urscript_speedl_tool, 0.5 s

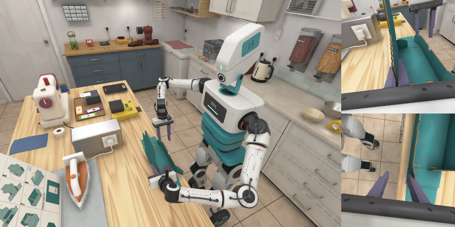R -9 842 842, 10 97 -21, -92 0 -40, 56. L -63 814 607, -37 42 83, 91 1 41, 2. Base. Camera 874, 2 59 80, 100 -4 0

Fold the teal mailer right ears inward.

speedl(in_tool([0.108, 0.053, 0.026, -0.02, -0.20, 0.00]), a=5) # right
rq_move(143) # right
speedl(in_tool([0.000, 0.000, 0.000, 0.00, 0.00, 0.00]), a=5) # left
rq_move(255) # left
set_base([0.000, 0.000, 0.000])
